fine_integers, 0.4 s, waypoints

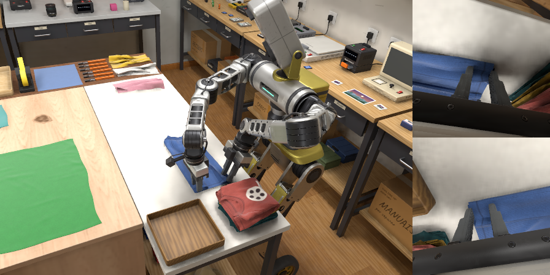R 468 129 880, -11 0 -99, 1 -100 0, 28. L 344 129 883, 35 0 -94, -1 100 -1, 29. Base. Camera 905 961 1767, -39 -71 -58, -89 45 5
46847,12875,88020,-31349,-87,1665,2784,34428,12934,88305,-105,27800,-78,2887,0,0,0

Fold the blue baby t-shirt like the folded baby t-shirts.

46824,12867,87769,-31344,-64,1644,3007,34429,12937,88064,-132,27798,-102,2887,-2,-3,-4
